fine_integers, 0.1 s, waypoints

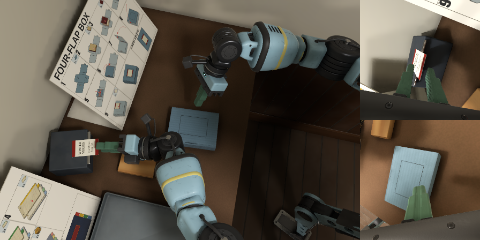R 657 -45 94, 2 48 -88, 79 -55 -28, 0. L 803 238 84, 83 49 -26, -19 -18 -97, 23. Base. Camera 487 335 943, 20 -32 -93, -82 -58 3
65707,-4474,9426,-24150,-11661,-3219,0,80300,23755,8425,-16762,8933,-7670,2258,0,0,0

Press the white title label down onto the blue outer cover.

65699,-4462,9425,-24204,-11522,-3049,30,81474,24502,7962,-16591,8838,-7702,2258,43,3,0
